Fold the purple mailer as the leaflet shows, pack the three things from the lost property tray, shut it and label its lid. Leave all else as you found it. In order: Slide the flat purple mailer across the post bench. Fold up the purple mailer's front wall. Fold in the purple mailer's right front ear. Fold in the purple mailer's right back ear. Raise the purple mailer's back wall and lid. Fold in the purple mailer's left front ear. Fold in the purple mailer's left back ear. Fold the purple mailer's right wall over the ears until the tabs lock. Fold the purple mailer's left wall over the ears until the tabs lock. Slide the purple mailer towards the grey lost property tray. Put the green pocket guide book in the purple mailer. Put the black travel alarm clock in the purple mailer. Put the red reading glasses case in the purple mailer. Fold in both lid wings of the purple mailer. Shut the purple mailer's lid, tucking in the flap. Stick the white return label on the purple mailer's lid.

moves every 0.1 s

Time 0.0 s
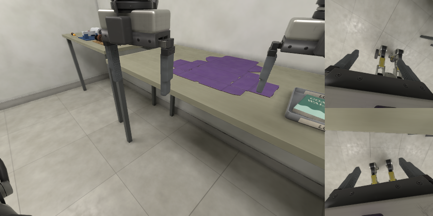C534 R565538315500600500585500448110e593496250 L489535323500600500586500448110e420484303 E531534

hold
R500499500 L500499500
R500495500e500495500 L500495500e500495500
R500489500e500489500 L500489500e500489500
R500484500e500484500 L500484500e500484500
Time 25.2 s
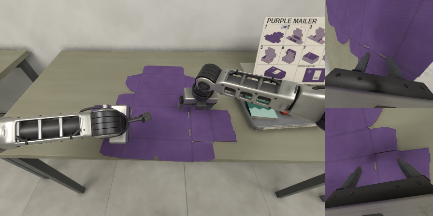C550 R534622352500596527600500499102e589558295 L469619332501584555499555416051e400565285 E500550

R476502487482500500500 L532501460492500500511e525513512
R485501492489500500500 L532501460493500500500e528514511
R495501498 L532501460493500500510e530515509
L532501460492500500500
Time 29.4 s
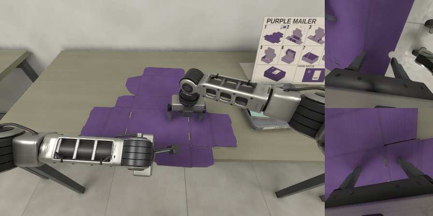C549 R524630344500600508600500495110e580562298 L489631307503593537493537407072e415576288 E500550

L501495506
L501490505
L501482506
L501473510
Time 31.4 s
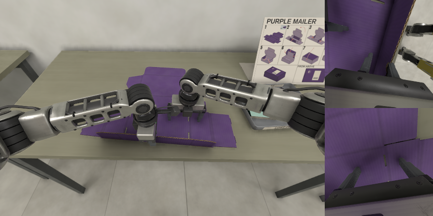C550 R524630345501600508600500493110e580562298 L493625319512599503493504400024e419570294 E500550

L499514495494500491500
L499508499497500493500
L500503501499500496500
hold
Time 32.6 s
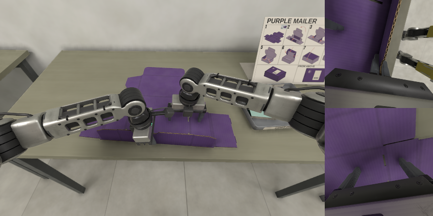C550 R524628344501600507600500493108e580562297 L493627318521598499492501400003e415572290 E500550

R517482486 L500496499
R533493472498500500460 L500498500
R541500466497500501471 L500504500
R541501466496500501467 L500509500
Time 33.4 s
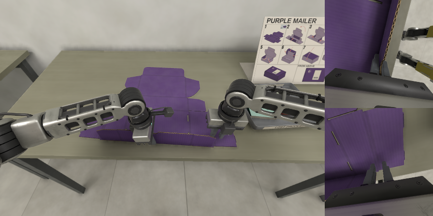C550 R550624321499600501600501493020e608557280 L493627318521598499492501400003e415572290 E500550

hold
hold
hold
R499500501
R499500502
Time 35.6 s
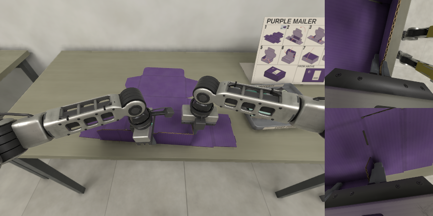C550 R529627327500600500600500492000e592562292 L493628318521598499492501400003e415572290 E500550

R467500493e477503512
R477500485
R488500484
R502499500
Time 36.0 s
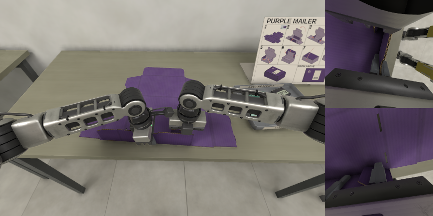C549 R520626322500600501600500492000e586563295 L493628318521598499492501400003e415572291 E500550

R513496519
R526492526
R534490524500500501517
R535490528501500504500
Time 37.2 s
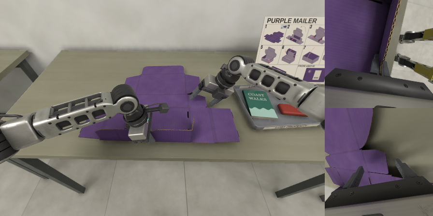C550 R543622363461591513592540496090e594560291 L492624318528596498492500400003e411572288 E500550

R472505507 L500500500500500498500
R478496501501500500500 L501507499500500504500
R490491500 L502513499500500508500
R491486500 L503513500500501506500
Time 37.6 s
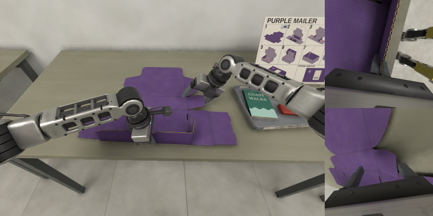C550 R534621365459590513591542497091e589561293 L492627318522598499493500400003e413572289 E500550

R488481501500500499484 L501511500
R484482501500500496500
R481487502499501493477
R475495503499501490500 L499509499
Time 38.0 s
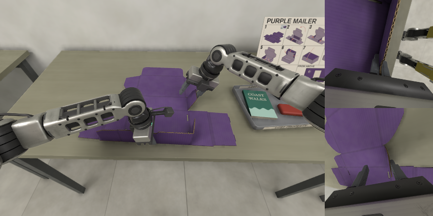C550 R527614366466593513594535496060e586558297 L493628318521598499493501400003e415573290 E500550

R470501504499501489500e468490517
R466512504499501489500
R467521504499501489500
R474529502499501489500
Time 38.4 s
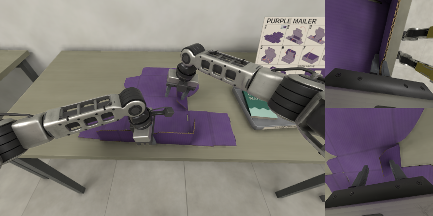C550 R513620367483598512598518494060e569556304 L493628318521598499493501400003e415573290 E500550

R486528502499501489490
R506505500499501492500
R522479499500501494490
R531477499500501495500
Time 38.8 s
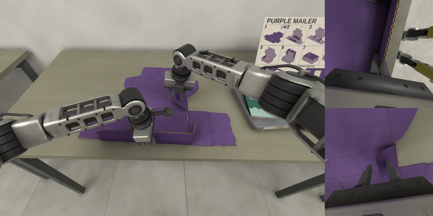C549 R517619367495599512600506492040e563555305 L493628318521598499493501400003e415573290 E500550

R530489499499500496490
R529496499499500496500e520494498
R528498501499501496492e516493499
R520502507495501498500
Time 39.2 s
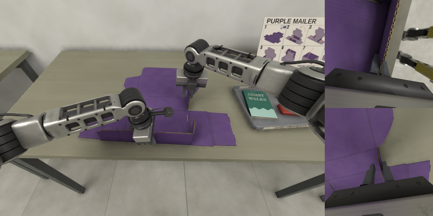C549 R529617367500600510600500491022e572552305 L493627318521598499493501400003e415573290 E500550

R511507514490500500500
R503506512491499500500
R501503505
hold
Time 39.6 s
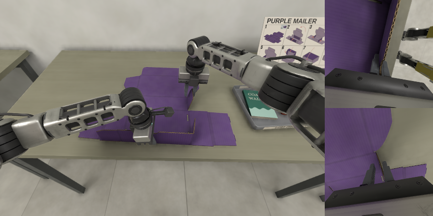C550 R531619370500600500600500492022e562551306 L493627318521598499493501400003e415573290 E500550

hold
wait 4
R501502501
hold
R500501501
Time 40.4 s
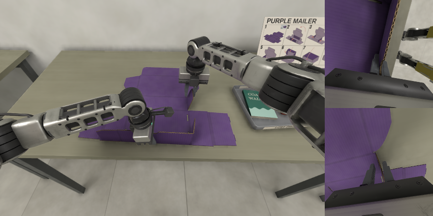C550 R531619370500600500600500492022e562551306 L493627318521598499493501400003e415573290 E500550

hold
hold
R499501502
R498501503500499500495
hold
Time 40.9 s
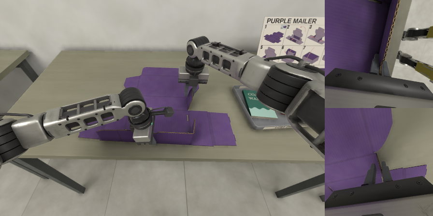C550 R531619371500600500600500493017e561551306 L493627318521598499493501400003e415573290 E500550

R499500501500499500495
hold
R500501501500500500497
hold
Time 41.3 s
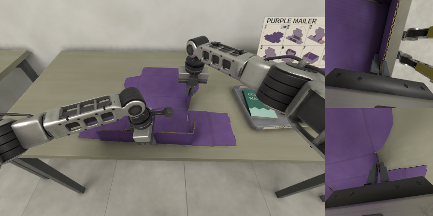C550 R531619371500600501600500493009e561551306 L493627318521598499493501400003e415573290 E500550

R500501501499500500497
hold
R501499499501500500497
R501495494504500500500
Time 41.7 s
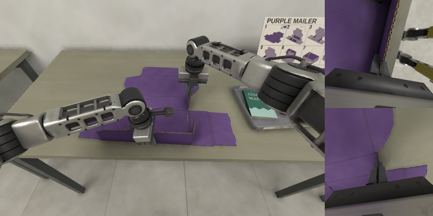C550 R530618370500600502600500493002e562551306 L493627318521598499493501400003e415573290 E500550

R500491486506500499500
R499490478507500499505 L499509500
R497492471507499500500
R496496466507499500500
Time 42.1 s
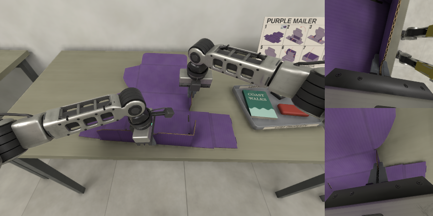C550 R531614362502598517600500492003e578551303 L493627317521598498491500400003e415573290 E500550

R495502464508498500500
R495509463508498500500e525505487
R495515465508498500500
R496523468507498500500
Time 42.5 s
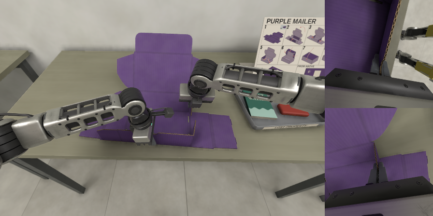C549 R530615349503594534600500492003e590553297 L493628318521598498491500400003e415573291 E500550

R496526473506498500500
R497520484
hold
hold
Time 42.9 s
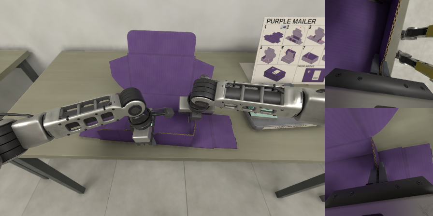C549 R529620344503592539600500492003e593557294 L493628318521598498491500400003e415573291 E500550

hold
L499505503500498500522
R498508499497499500500 L499502503500498500540
R498514496492500501500 L500498502500499500540
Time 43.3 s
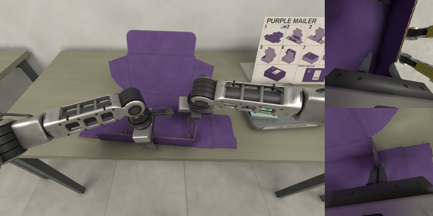C550 R529620344503593537600500492003e592557294 L492628318521598498492500400047e415573290 E500550

R499520493487500501500 L500493500501500501519
R500524491484500501500 L500494500504499503500
R500525491483501501500 L499497499508499505508
R501525491483501501500 L499497498509500506500
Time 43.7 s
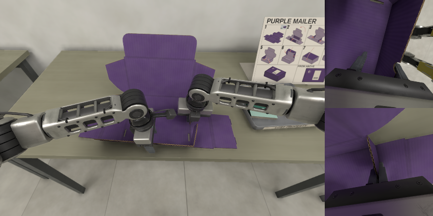C549 R529626340502598518600500491003e590558295 L492625317516599507493508401065e415572291 E500550

R501524492483501502500 L499497498509500506507
R502518494488501501500 L499498497510500506500
R502512497 L499498497510500506508
L499497497509500506500
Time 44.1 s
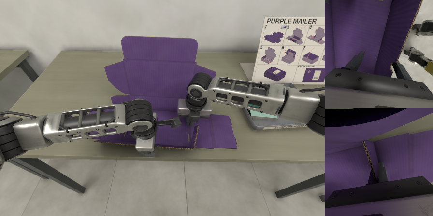C549 R529629339501600507600500491003e587560296 L492624316507597521491522403080e417572292 E500550

L496497498509499506506
L481497501509495501500e483496494
L464497505509491496506
L456496506509489494500
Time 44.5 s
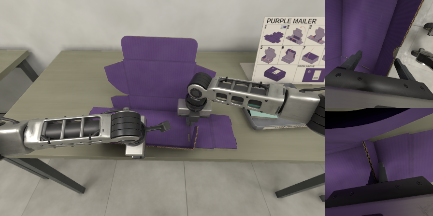C550 R529629339501600507600500491003e587560296 L481622316505593535501535406092e410571289 E500550

L456496506509488493506
L456496506509488493500
L456495506509488493506
L456495506509489493500
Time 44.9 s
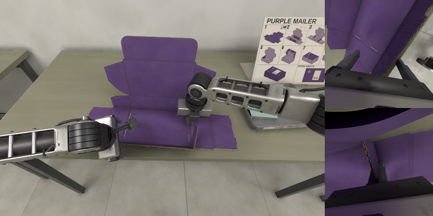C549 R529629339501600507600500491003e587560296 L462620319507587549522547414104e391565275 E500550

L456495506509489494506
L455496506509488494500
L459496506509489494500
L475498504505494496500
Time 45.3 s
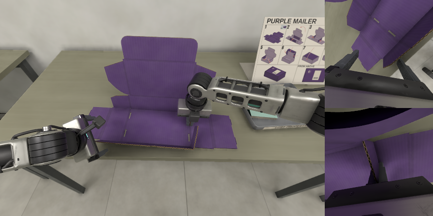C549 R529629339501600507600500491003e587560296 L444618321506579561539554426110e378556259 E500550

L491499502
hold
hold
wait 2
L501502501
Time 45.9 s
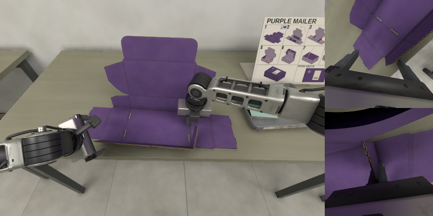C550 R529629339501600507600500491003e587560296 L443618321506579561540554426110e377554258 E500550

L501502502
hold
hold
hold
R502511499500500500490 L498503505496497499500
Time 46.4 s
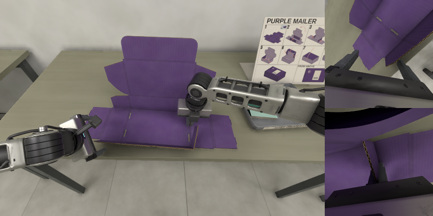C549 R529629339501600507600500491003e587560296 L443618321506579561539554426110e377555258 E500550

R502512499501500500500 L496505509493494497500
R502513499 L495505510491494497500
L494505511490494497500
L493502519489491496500e504497515
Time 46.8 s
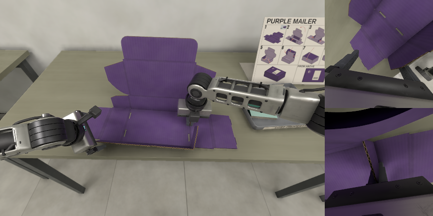C549 R529629339500600507600500491003e587560296 L441620325505586551548543424110e379555261 E500550

L493499528489488495500
L500494532491486494500
L510490530494484493500
L521490524498483493500
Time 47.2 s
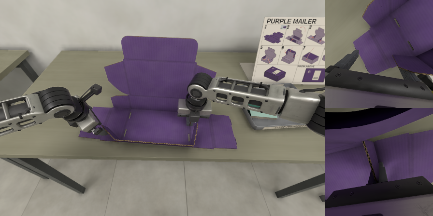C549 R529629339500600507600501491003e587560296 L441618337504592540566528431110e384556271 E500550

L529492514501483492500
L531498496504484492500
L530504480508486492500
L525507473511487492500
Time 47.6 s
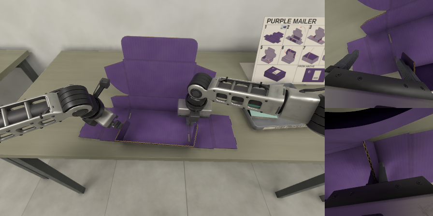C549 R529629339501600507600500491003e587560296 L454616336504588546584522450110e389563275 E500550

L520508474512488492500
L514511474512488491500
L507512476511489491500
L493503496502489492500e494499490
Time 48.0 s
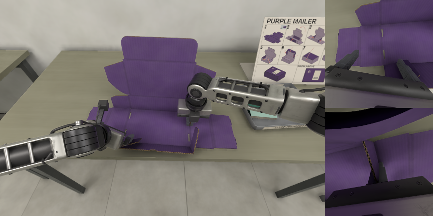C549 R529629339500600507600500491003e587560296 L460620325506578562594518470110e389571266 E500550

L480494518491489493490e491483505
L476492530487490493500
L477496530487492493480
L478498529488493493500
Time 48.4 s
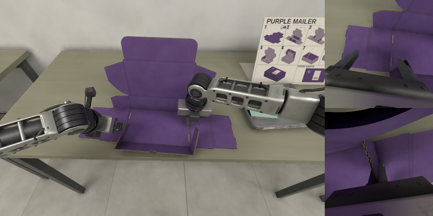C549 R529630339500600507600500491003e587560296 L451618334506586550598503482108e386564269 E500550

L478500529489494493460
L476505532489498492474
L474510533490502491500
L476508528493503492500
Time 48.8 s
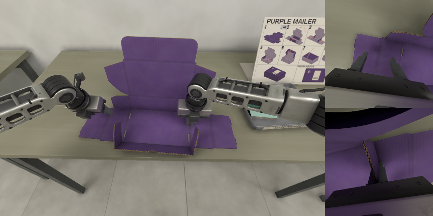C549 R529630339500600507600500491003e587560296 L440620347515592536598489486064e387561272 E500550

L479505521495502494500
L481502518496502495500
L482503520496502496500
L490502534496501498500
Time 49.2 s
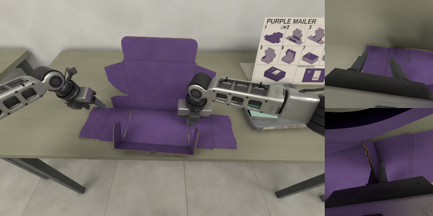C549 R529630339500600507600500491003e587560296 L431621356524593529597480484064e389561276 E500550

L501502545496500500500
L513501542497500501500
L519501531499500501540
L514501517500500501540
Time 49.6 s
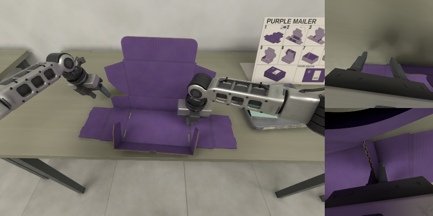C550 R529630339500600507600500491003e587560296 L435621373525594525597479485078e403562290 E500550

L505501506500500501532
hold
hold
hold
hold
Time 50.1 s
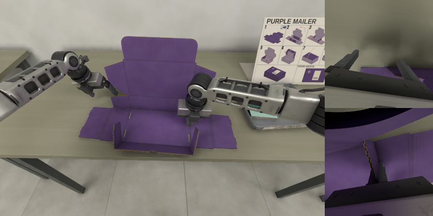C549 R529630339500600507600500491003e587560296 L437621374524594525597479485110e405562291 E500550

hold
L501504483502500499500
L504505464504500499500e466504468
L508502459505499503500
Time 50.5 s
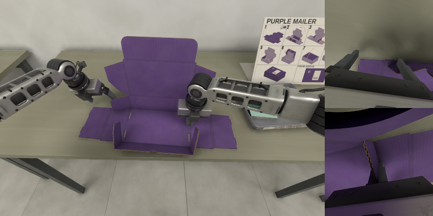C549 R529630339501600507600500491003e587560296 L438622364524593529597480484110e398563285 E500550

L516497464505497509500
L525495468505496513500
L532495471505495513500
L536497481505496508500
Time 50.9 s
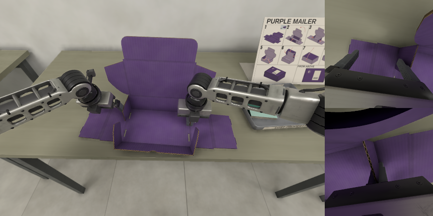C549 R529630339500600507600500491003e587560296 L449620350506592538599498490110e393563279 E500550

L536498493504498503500
L531500506504500501500
L524500516504501500500
L517500521
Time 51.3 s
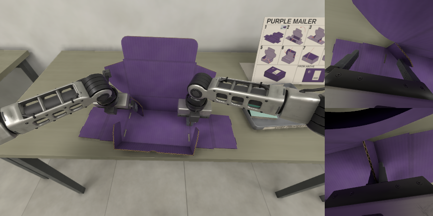C549 R529630339500600507600500491003e587560296 L460619353504590543600500491110e401567284 E500550

L510500518
L501500497501500499500
L493500475502500499500e480498484
L488500461503500500500e473497476
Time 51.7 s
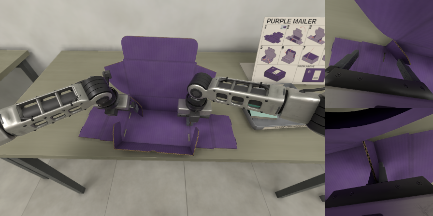C549 R529629339500600507600500491003e587560296 L460619349504589546600500490110e400567284 E500550

L490499460504500500470e475498474
L503498471504500499500
L515498483504500499460
L514505481503500500476
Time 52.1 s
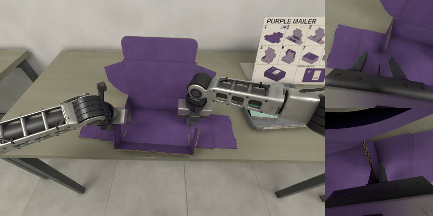C549 R529629339500600507600500491003e587560296 L462618336505586552600500490056e394568276 E500550

L507513475502500500488
L503516487
L503514508500500500496
L504511526
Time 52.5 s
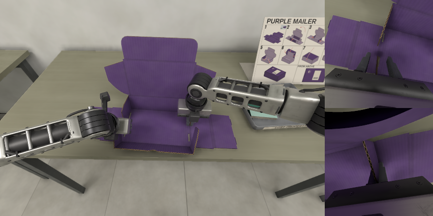C549 R529630339501600507600500491003e587560296 L464623334506585553600499490046e395572274 E500550

L503509535500500501490
L503514531499500501500e514502515
L504516522498500500490e512502512
Re501502499 L504516513498500500500
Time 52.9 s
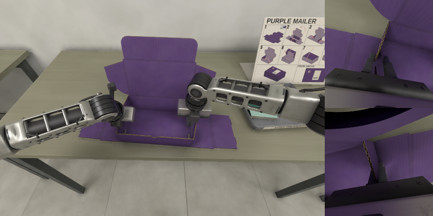C549 R529629339501600507600500491003e587560296 L465625345505586551600500490026e400571281 E500550

L502514507499499500474
L501511502
L500510499500500500500
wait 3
R502505499501501500523
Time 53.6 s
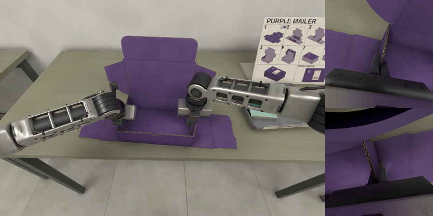C549 R529629339500600507600500491003e587559297 L466626347504587550600500491002e402572282 E500550

R502495499
R501476499501500500500
R498455500
R499448499500500500500
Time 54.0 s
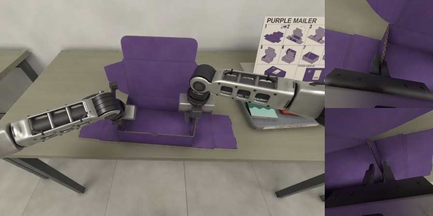C549 R529619338501600508600500490026e590555297 L465626347504586550600500491002e402572282 E500550

R503453498499500501495e510477502
R519472497498500505500
R537493497497499509490
R546504496497499512500
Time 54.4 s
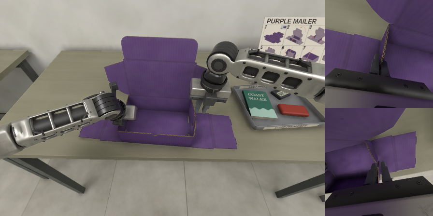C549 R537606336494600506599507491014e600549292 L466626347504586550600500491002e402572282 E500550

R546506496498500512495
R545508496498500511500
R545510497498499511500
R544514498499500510500 L501509499499501497500
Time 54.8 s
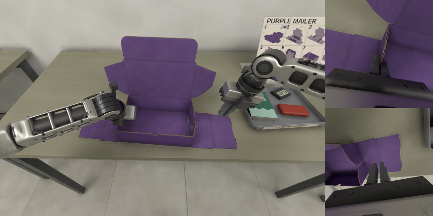C550 R557609334476597503597524491008e615549276 L465626347504586550600500491002e402572282 E500550

R543519499500500509492 L500509499499501495500
R542521500500500508500 L500508499499501493500
R539524501500500508500e508500485 L500508499499501493500
R520530501501500511500 L501508499
